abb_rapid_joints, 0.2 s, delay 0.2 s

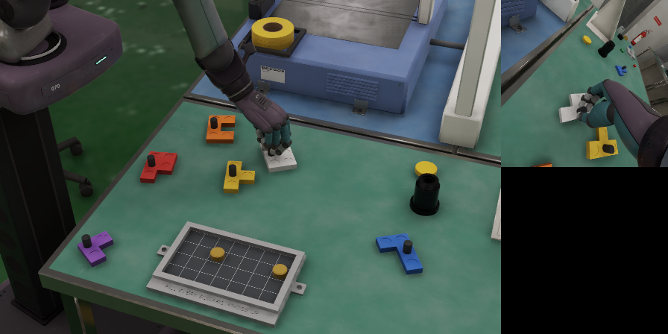R joints -18 58 24 114 48 -40 -36, 443 260 32, 0 0 -100, 99 17 0, 7, tips 15 37 125, 23 59 123, 4 59 122, -10 40 66, -21 39 60. Torso joints 762. Base. Camera 1142 -744 980, -46 62 -63, 81 59 -2
MoveAbsJ [-17.9,57.9,24.0,114.5,47.6,-40.4,-35.6], vmax, fine, tool0;
g_MoveTo 7.2;
Set_thumb [15.2,36.7,125.4];
Set_index [22.7,59.4,123.3];
Set_middle [4.0,58.6,121.6];
Set_ring [-10.0,40.2,66.4];
Set_little [-21.4,38.8,59.9];
Set_torso [762.4];
Set_base [0.0,0.0,0.0];

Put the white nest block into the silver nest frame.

MoveAbsJ [-16.5,49.8,24.0,117.3,54.7,-36.9,-39.7], vmax, fine, tool0;
g_MoveTo 0.0;
Set_thumb [14.6,50.1,121.3];
Set_index [21.9,54.3,121.5];
Set_middle [4.5,52.6,118.5];
Set_ring [-9.6,40.3,66.2];
Set_little [-21.2,39.2,59.7];
Set_base [-0.1,0.0,0.0];
